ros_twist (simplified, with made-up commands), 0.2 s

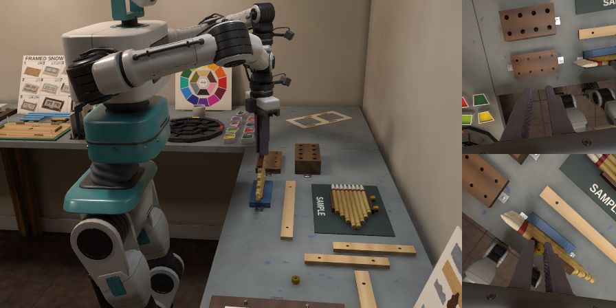R 411 63 138, 0 0 -100, 48 -88 0, 16. L 408 269 249, 0 0 -100, -4 -100 0, 24. Base. Camera 447 -1201 628, -9 92 -37, 100 9 -3

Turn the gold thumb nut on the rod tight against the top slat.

right_twist: {linear: {x: 0.000, y: 0.000, z: 0.000}, angular: {x: 0.00, y: 0.00, z: -0.97}}
right_gripper: {position: 0.000}
left_twist: {linear: {x: 0.000, y: 0.000, z: 0.000}, angular: {x: 0.00, y: 0.00, z: 0.00}}
left_gripper: {position: 0.024}
cmd_vel: {linear: {x: 0.000, y: 0.000}, angular: {z: 0.00}}
